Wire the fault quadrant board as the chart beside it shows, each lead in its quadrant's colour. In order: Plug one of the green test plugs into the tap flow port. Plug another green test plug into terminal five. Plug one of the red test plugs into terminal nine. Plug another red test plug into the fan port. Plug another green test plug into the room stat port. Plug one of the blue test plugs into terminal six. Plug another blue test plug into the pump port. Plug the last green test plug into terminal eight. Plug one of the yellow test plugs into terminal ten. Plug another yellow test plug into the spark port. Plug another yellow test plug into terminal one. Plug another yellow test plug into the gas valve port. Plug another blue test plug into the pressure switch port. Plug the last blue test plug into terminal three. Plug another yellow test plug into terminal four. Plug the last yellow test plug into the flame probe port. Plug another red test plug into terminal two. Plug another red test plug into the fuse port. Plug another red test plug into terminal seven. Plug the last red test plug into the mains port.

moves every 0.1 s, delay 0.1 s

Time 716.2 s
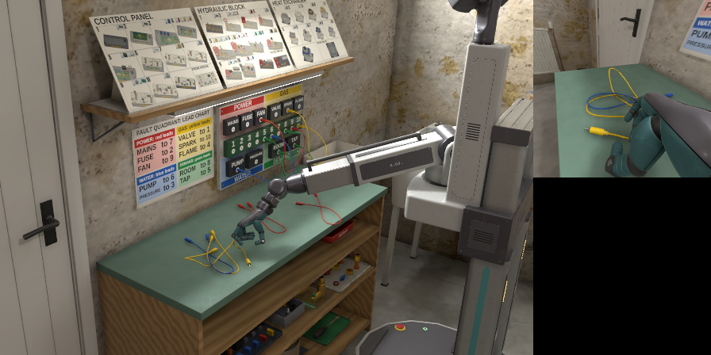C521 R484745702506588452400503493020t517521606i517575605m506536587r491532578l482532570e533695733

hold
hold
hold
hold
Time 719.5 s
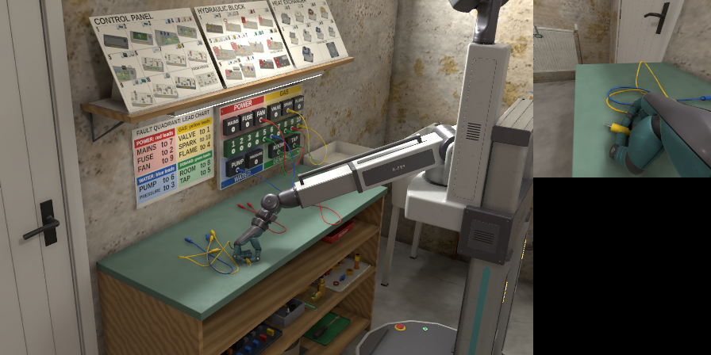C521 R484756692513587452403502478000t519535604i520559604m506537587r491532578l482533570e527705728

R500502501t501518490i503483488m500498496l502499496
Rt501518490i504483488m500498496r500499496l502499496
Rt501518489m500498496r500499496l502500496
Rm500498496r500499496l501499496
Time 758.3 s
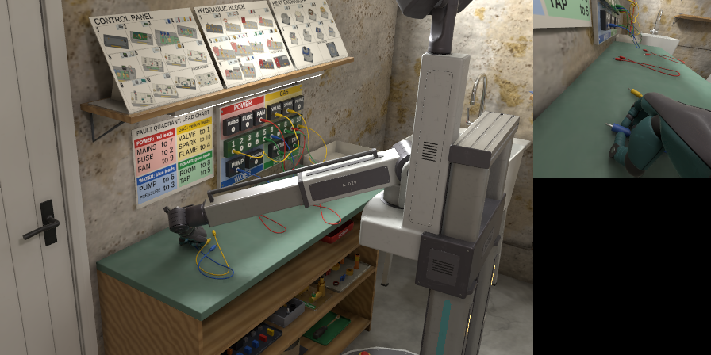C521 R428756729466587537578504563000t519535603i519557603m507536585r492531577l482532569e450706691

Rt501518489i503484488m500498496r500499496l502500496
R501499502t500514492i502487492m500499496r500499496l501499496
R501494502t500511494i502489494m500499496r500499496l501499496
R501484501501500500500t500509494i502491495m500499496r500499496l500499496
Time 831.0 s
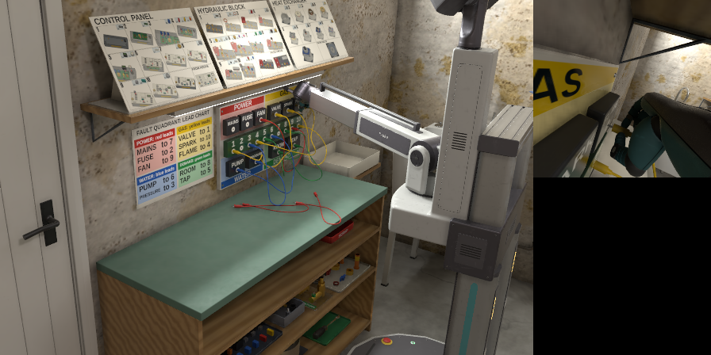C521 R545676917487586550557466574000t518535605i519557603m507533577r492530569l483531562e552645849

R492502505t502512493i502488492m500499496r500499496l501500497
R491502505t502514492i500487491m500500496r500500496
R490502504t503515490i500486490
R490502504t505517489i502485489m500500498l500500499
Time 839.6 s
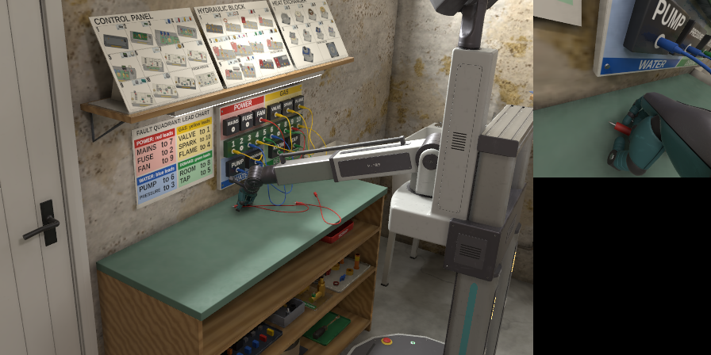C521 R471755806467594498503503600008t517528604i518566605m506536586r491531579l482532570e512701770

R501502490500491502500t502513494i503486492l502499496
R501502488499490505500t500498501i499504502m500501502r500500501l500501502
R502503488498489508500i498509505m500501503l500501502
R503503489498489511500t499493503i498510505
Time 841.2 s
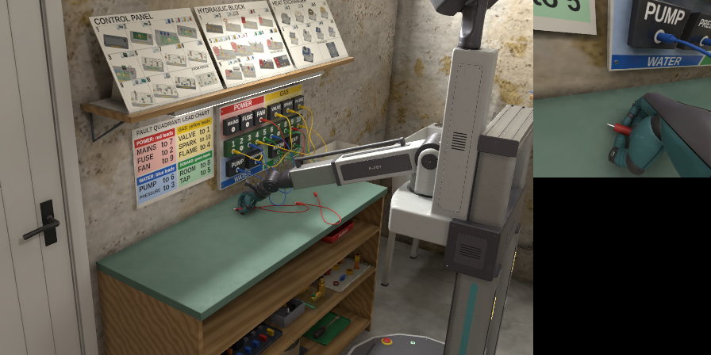C521 R472756799452586485475503597002t518533604i519561604m507537586r491532579l482533571e527705770

R500507500t499502501i500499501
R500506500t499501499i500498500m500500501
R499505500t500509496i502491496m500499498r500499496l501499497
R499504500t500516491i503485490m500498496
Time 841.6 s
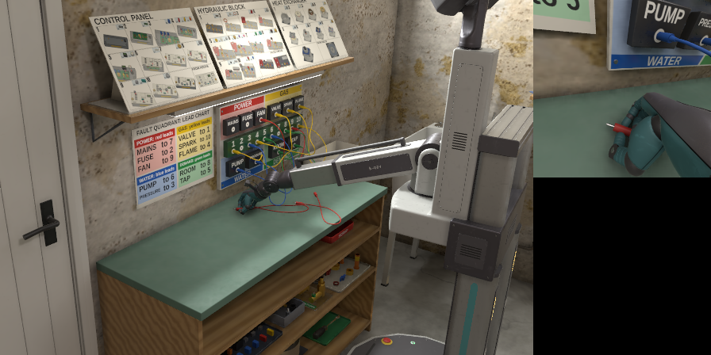C521 R473756799452586485475503597000t519534604i519559603m507536586r491532578l482533571e527705770

Rt501518490i503483489m500498496r500499496l502499496
Rt501518490m500498496r500499496l502500496
Rt501518490m500498496r500499496l502500496
Ri503483488m500499496r500499496l501499496
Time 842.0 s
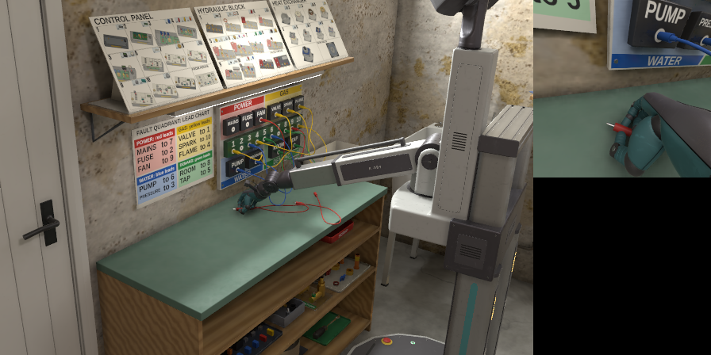C521 R473756799452587485475503597000t519536603i520557603m507534581r491531575l483531566e527705770

Rm500499496r500499496l501499496
Rt501518489m500499496r500499496l500499496
R501499499500502502500t501515492i503485491m500499496r500499496l500500497
R505490496502505505500t500512494i502488493m500499496r500499496l500500497
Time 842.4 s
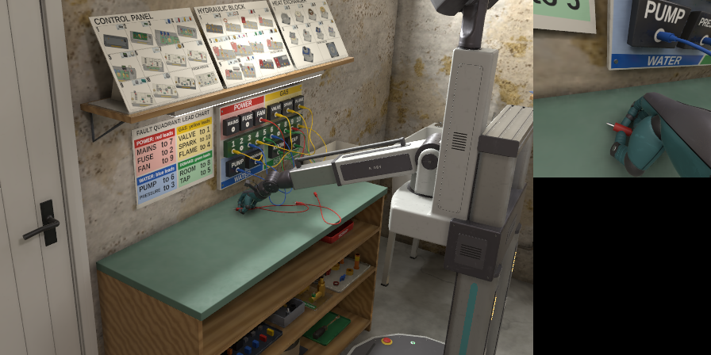C521 R473756799452587485475503597000t519537603i520557603m507533577r491529571l484531560e527705770

R510478492503508508500t500510495i502489494m500499496r500500496
R514466489504512510500t500505497i502493496m500500496r500500496l500500498
R516459488504514512500i501493496r500500496
R515457487505514513500m500501498r500500496
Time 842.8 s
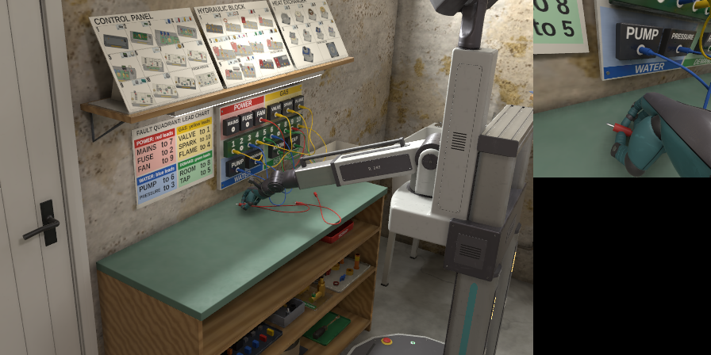C521 R476748796443582494486498599000t518536604i519558604m507532572r491529567l483531557e533701762

R515457488505514513500t500506496
R514455487505515513500
R514454488505515513500i502492495
R513453488505514514500i502492496
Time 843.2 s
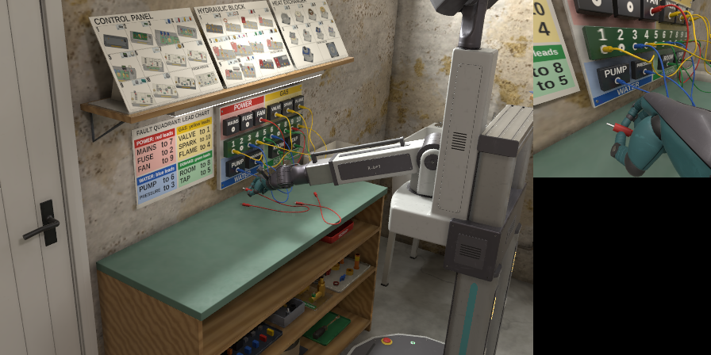C521 R482729791429570512508491599000t518536604i519558604m507533570r492529564l483531556e540691749

R513453488505513513500
R512453489505512513500
R511452489505512512500
R510452489505512512500
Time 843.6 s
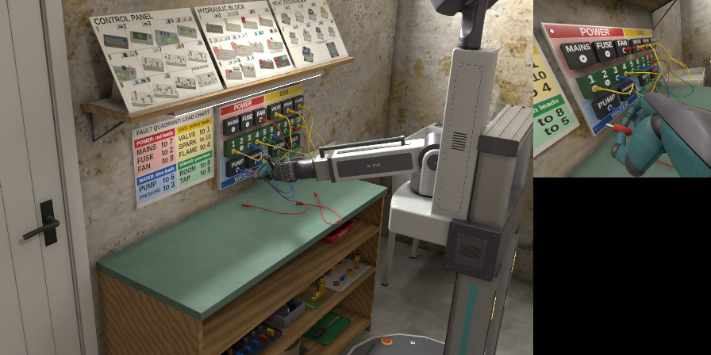C521 R488708786422554531529487595000t518536604i520558604m507533570r492529564l483531556e545682738

R509453489505511512500
R509453490505511511500
R508452490504510511500
R507452490504509511500
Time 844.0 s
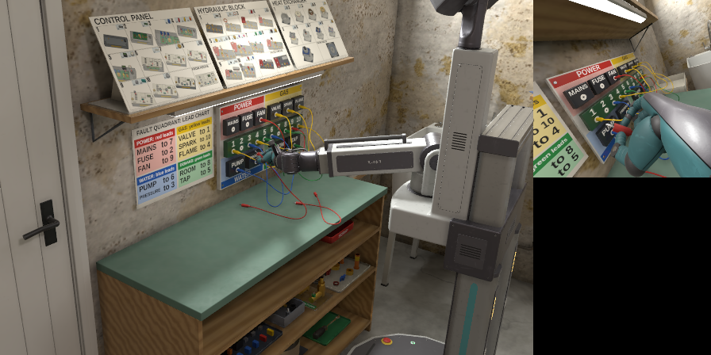C521 R492687781421538547546487588000t518536604i520558604m507533570r492529564l483531556e545671729

R506451490504509510500
R506451489504509510500t500505497
R504452488504508509500
R503452487504507509500
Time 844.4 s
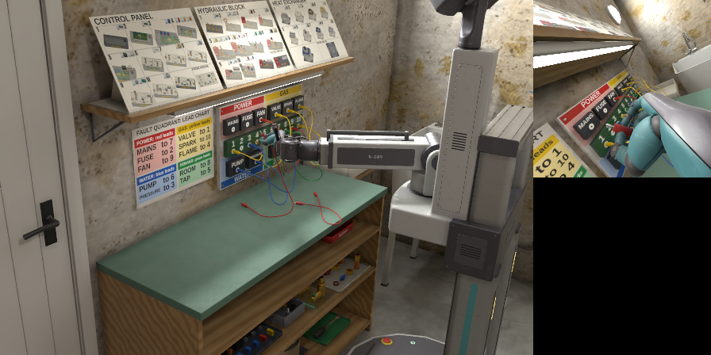C521 R495666777423524559558490581000t518536604i520558604m507533570r492529564l483531556e544659723

R502452486504506509500
R500452486504506508500
R498453484503505507500
R496454481503504507500
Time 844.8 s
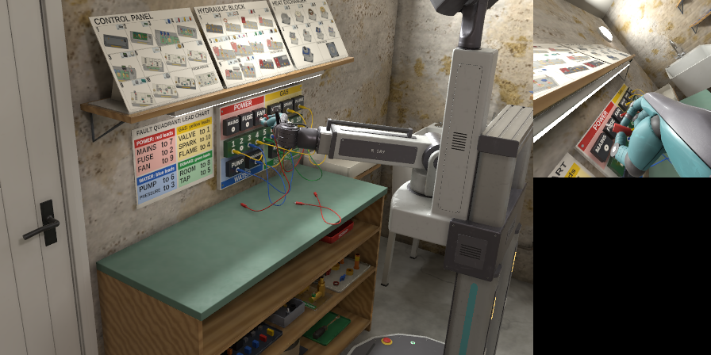C521 R497645770426512566566494575000t518536604i520558604m507533570r492529564l483531556e540647716

R494456479502502506500
R491457476502501505500
R488460473501500504500
R485464469501499503500
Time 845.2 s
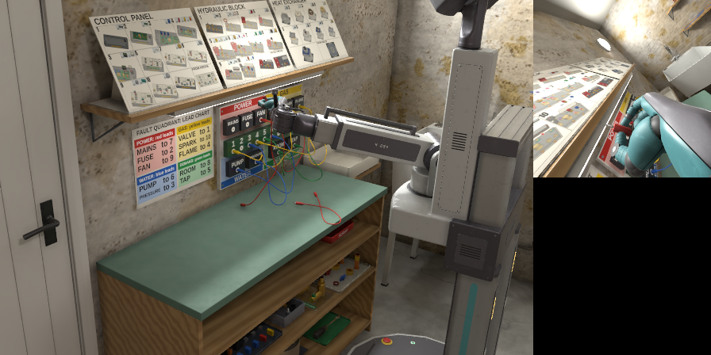C521 R495626761428504569569497572000t518536604i520558604m507533570r492529564l483531556e536634708

R482470467500497502500
R479475465500496501500
R476480463499495500500
R475486463499494499500
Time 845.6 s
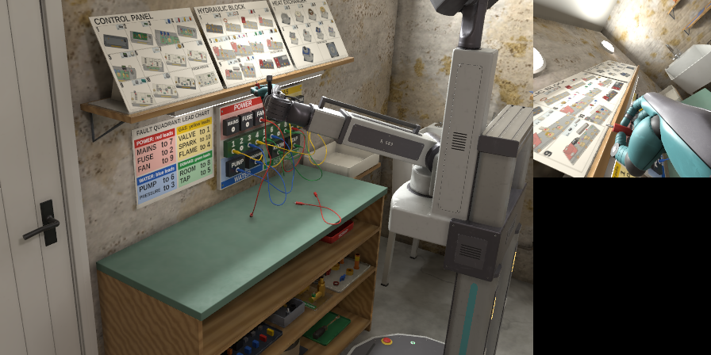C521 R487612746426502567567500574000t518536604i520558604m507533570r492529564l483531556e529622696

R476492466499493498500
R481496474499494498500
R488498484
R494499493t501504498i500493496
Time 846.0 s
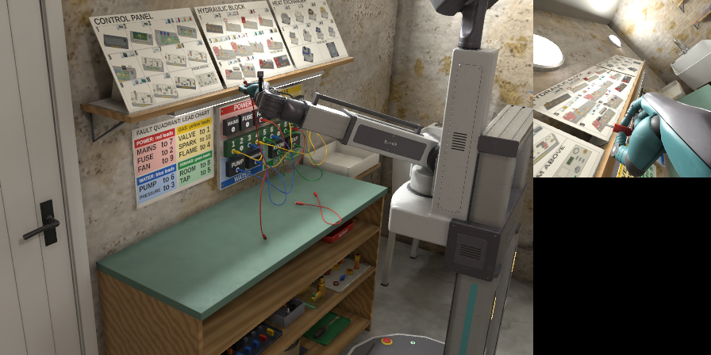C521 R477608731421505561561499579000t518536604i520558604m507533570r492529564l483531556e523617685

R498500500500499500500t501503499i500495497m500500501l501500502
Rt501502499m500500504r500501501l501500504
Rm500500505r500501502l501500505
Rt500503498m500501505r500501503l500500506
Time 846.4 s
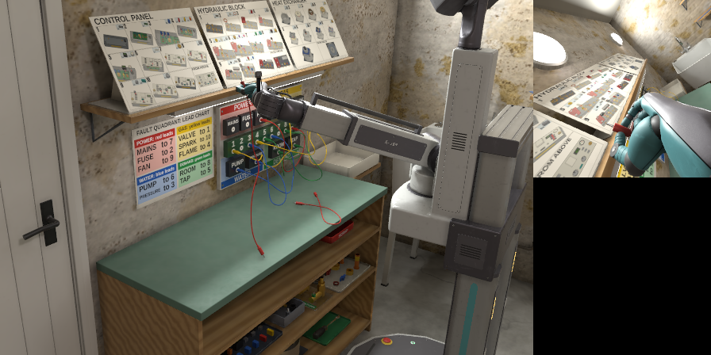C521 R476608729420505560560499580000t518535605i519558604m507532571r492529565l483531557e523617683

Rm500501504r500500502
R499500503
hold
hold
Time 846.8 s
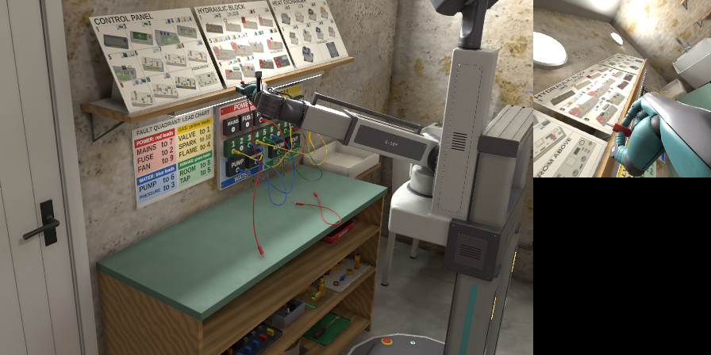C521 R476608729420505560560499580000t519535605i519558604m507533576r492530569l483530561e523617683

hold
R503509511497500498500
R507520522495500495500
R511530531493499492500
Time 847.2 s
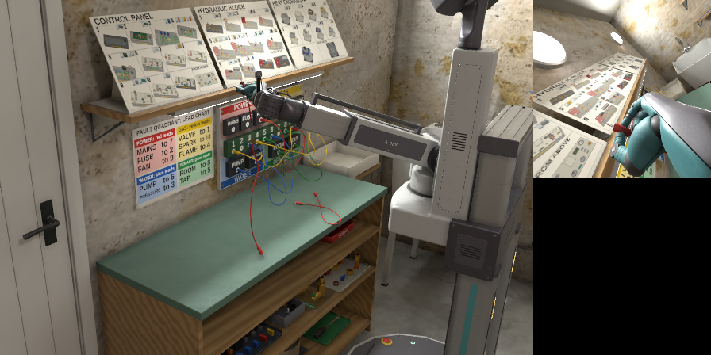C521 R476609730420506560560500580000t519535605i519558604m507533577r492529569l483530562e523617685

R512535536491499490500
R513538539490500489500t500504498m500500499r500500498
R513539540490500489500t500505497i501494496m500500498r500500497l501501499
R513539540490500489500m500499496r500500496l501501498
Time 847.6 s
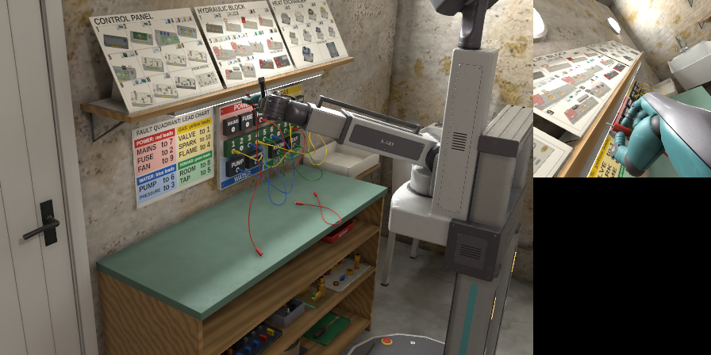C521 R481624744421523557559501581000t519535605i519558604m507533577r492529569l483530562e529623697

R513538540490499488500t500506496i501493496m500499496r500499496l501500497
R513538539490499488500m500499496r500500496
R513539539489500488500r500500496l501500498
R512539539489500488500m500500498
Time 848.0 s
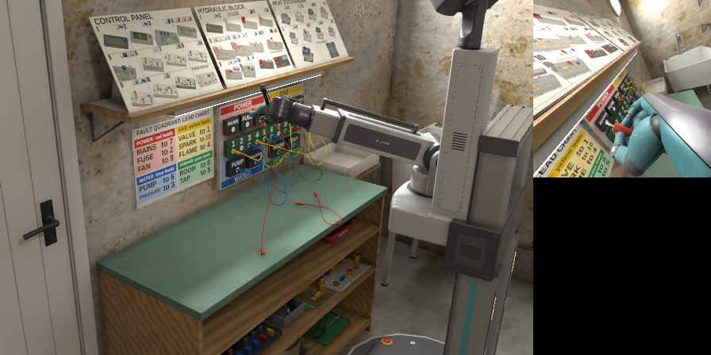C521 R487641760426543552558503581000t519535604i519558604m507532572r492529566l483531558e533629712

R512539540490500488500
R513538540490500489500
R513538540490499489500
R513539539490499489500
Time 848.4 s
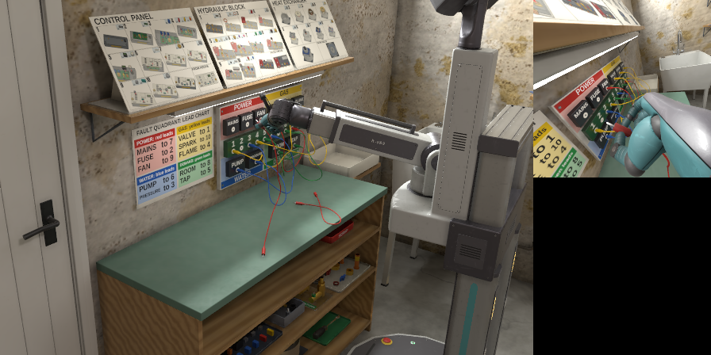C521 R493659777434562544559506581000t519536604i519558604m507532570r492529564l483531557e535634728

R513539539490500489500
R513539540491500489500
R512538540491500489500
R511539539491500489500
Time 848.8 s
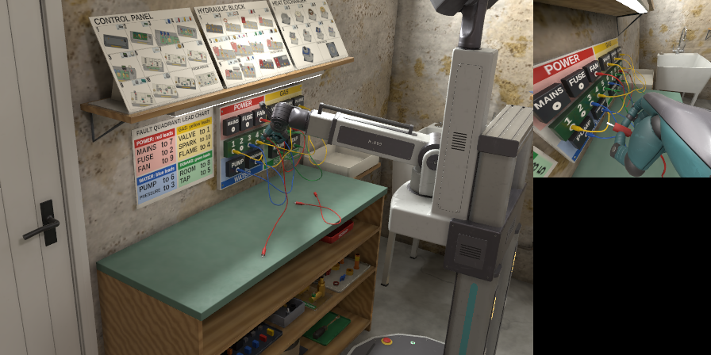C521 R498676793445576533559508580000t519536604i519558604m507532570r492529564l483531557e536642745

R509538539491500490500
R499531538493499492500
R487523537495499494500
R474513535497500497500
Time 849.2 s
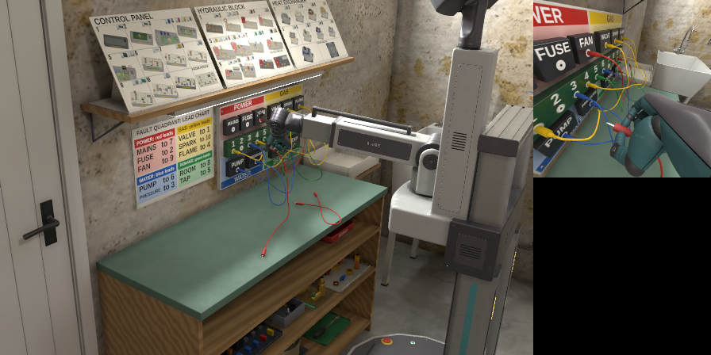C521 R502692808456587523559509580000t519536604i519558604m507532570r492529564l483531557e533650763

R466508532
R464508528
R467510525t499506497
R477509518
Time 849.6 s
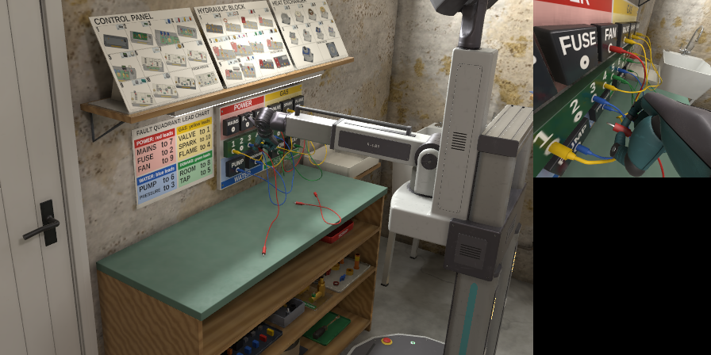C521 R489697822458589520560510580000t519536604i519558604m507532570r492529564l483531557e518653776

R486507511
R494504505t499505497
Rt499503498i501495498m500500501r499500499l500500502
Ri501496498m500500503r499500501l501500504
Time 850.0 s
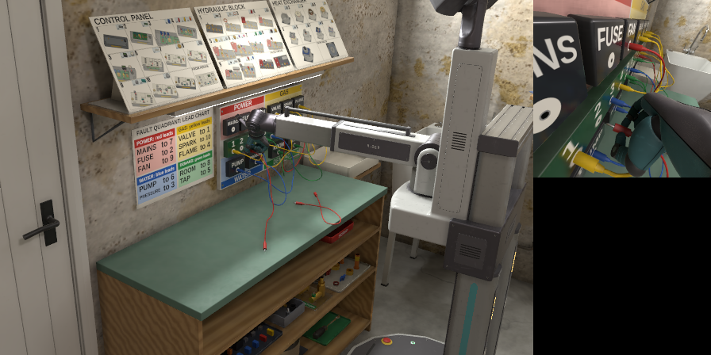C521 R482701827458589520560510580000t517536605i519558604m507532570r492529564l483531557e511655781

Rm500501505r499500503l501500505
Rm500501505r500500503l501500505
Rm500501504r500500502
hold
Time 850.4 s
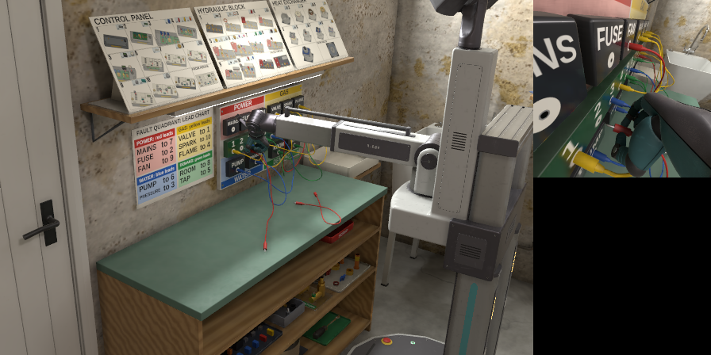C521 R482701827458588521560510580000t517536605i519559605m507533575r492529568l483531560e511655781

R500499500
hold
R500500500
hold
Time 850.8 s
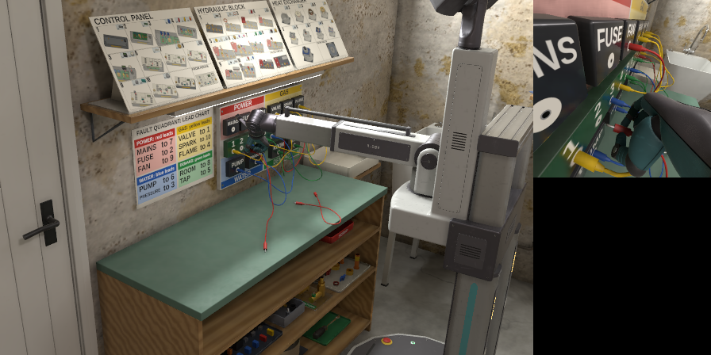C521 R482700827458588521560510580000t517536605i519559605m507534577r492529569l483531562e511655781

hold
R496500505500500499500
R493500509499501499500
R493500508499501499500
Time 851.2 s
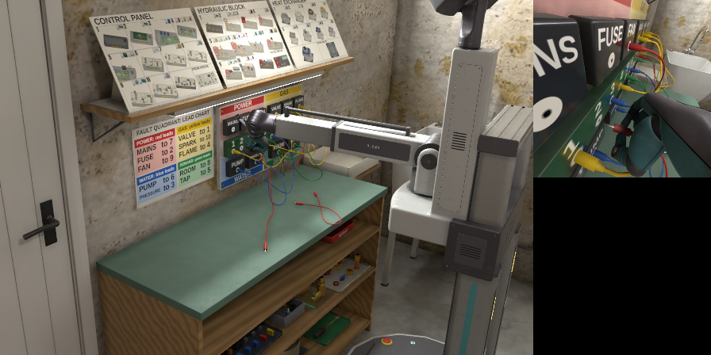C521 R482700827459589521560509580000t517536605i519559605m507534577r492529569l483531562e511655781

R495500505
R496500503
R497500503
R498500503
